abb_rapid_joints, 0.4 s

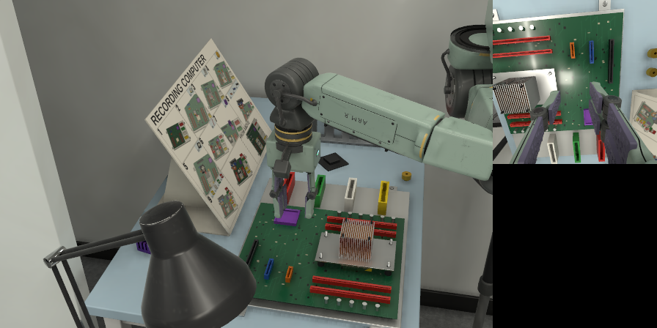R joints -100 98 77 121 76 97 -107, 538 254 138, -1 0 -100, 100 -8 -1, 40. Torso joints 615. Base. Camera 359 1136 809, 24 -81 -54, -97 -26 -5
MoveAbsJ [-100.4,98.3,77.1,120.5,76.0,97.0,-107.2], vmax, fine, tool0;
g_MoveTo 40.4;
Set_torso [615.1];
Set_base [0.0,0.0,0.0];

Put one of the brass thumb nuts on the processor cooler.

MoveAbsJ [-85.0,99.5,81.4,103.1,79.2,96.0,-100.4], vmax, fine, tool0;
g_MoveTo 39.7;
Set_base [-0.1,0.0,0.0];
